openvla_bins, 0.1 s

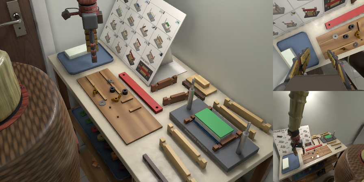R -168 -150 1139, 0 76 65, 20 64 -75, 66. Camera 732, 0 -75 -66

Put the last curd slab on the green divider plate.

118 117 140 128 121 120 128
